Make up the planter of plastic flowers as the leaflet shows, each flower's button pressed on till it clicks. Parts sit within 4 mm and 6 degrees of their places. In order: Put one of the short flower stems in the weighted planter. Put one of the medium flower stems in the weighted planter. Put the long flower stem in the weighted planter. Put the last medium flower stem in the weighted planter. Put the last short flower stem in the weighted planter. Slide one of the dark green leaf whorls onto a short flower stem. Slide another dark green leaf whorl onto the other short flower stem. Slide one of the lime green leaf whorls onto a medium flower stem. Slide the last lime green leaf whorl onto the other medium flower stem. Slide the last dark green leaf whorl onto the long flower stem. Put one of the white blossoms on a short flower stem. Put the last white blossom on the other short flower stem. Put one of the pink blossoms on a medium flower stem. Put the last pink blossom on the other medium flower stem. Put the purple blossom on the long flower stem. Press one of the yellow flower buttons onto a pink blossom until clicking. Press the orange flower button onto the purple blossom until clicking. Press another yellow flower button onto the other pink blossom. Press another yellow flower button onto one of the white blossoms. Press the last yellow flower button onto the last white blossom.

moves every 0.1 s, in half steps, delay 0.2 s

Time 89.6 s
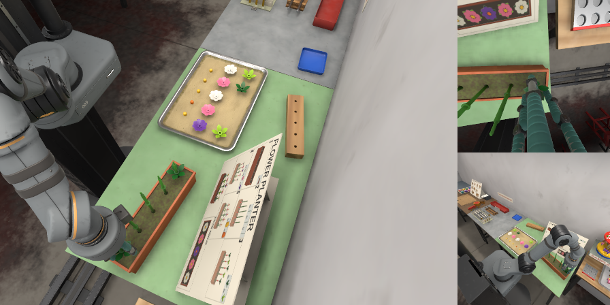C562 R433692282500600500522500403050e414573316

hold
hold
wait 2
R500486500
R500468500
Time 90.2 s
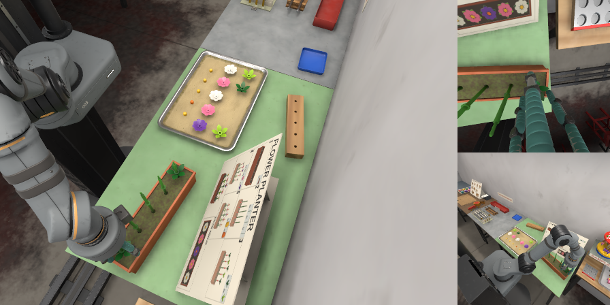C562 R433692282500600500522500403060e414573316

R500442500
R499418502500500500503
R504404506
R510402516502498501500
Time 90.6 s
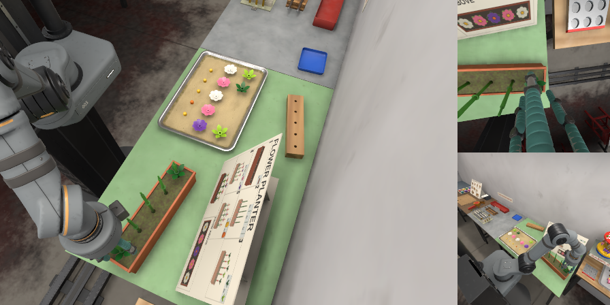C562 R433682282500600500522500403060e412570320

R522414536
R534432553502498501500
R544452572500496500500
R551468584502496501500
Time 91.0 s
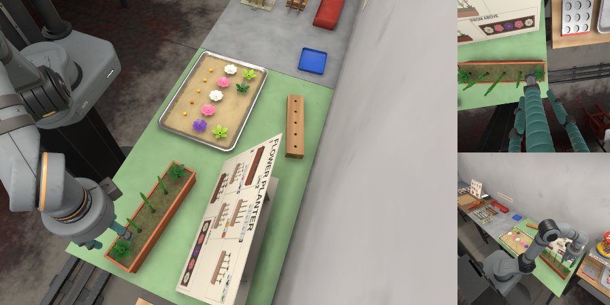C562 R437661289501600500523500403063e408562334

R555482591502496501500
R554492593502496501500
R554504593502496501500
R555512591502494501500
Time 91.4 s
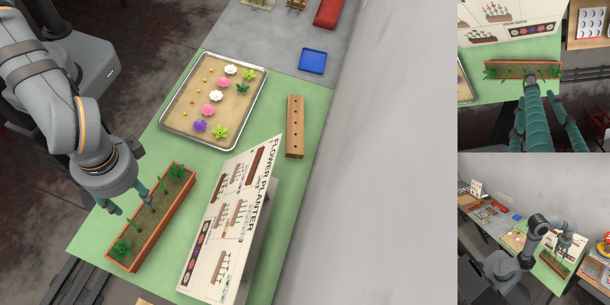C562 R448656308500600500526499403063e410559347

R554522588
R552530587503496499500
R550538586503496499500
R549542584501496498500
